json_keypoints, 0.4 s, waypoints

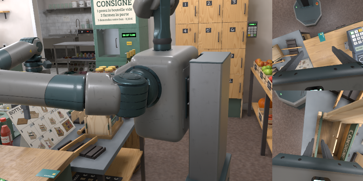R 561 -490 86, 0 1 -100, 98 19 1, 30. L 544 119 360, 0 0 -100, 0 100 0, 128. Base. Camera -264 891 724, 42 -87 -28, -91 -42 -5
{"right": {"points": [560.9, -491.3, 206.0, 537.0, -494.8, 85.9, 586.0, -485.1, 86.2]}, "left": {"points": [544.2, 118.8, 479.7, 543.9, 193.0, 359.9, 543.9, 45.0, 359.6]}, "base": [0.0, 0.0, 0.000]}

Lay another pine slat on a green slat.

{"right": {"points": [578.7, -480.9, 259.8, 552.2, -484.3, 139.6, 606.6, -474.5, 140.1]}, "left": {"points": [544.3, 118.8, 479.7, 544.0, 192.9, 359.8, 544.0, 44.9, 359.6]}, "base": [0.1, 0.1, 0.000]}
